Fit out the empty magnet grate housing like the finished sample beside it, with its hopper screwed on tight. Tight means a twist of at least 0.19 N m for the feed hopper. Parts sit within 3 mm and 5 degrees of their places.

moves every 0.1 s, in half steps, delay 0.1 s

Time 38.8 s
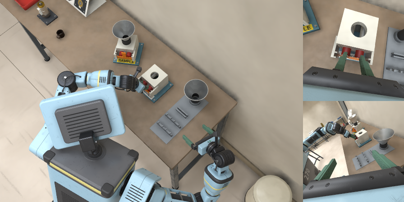C565 R515891387443537573582525551110e523931306 L450937477537586535571499430038e353885458

L496434483496490498497
L510444478491480492500
L524464475487472490500
L530480480487468490500
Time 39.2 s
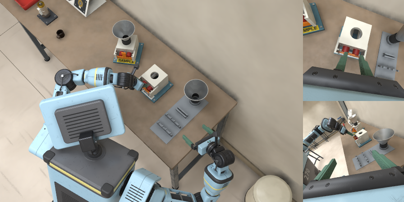C565 R515891387443537573582525551110e523931306 L450924474536587535576494435035e353880458

L534492482485468489500
L534498482487468487500
L534500482487468487500e538500492
L537500482487468487500e536498490
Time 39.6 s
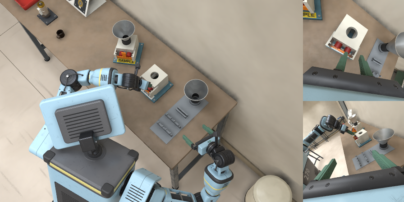C565 R515891388443537573582525551110e523931306 L457921469535587534588481457035e361880456

L537500482485468489500
L534502482485468489500
L534500482487468487500
L536498483487468487500
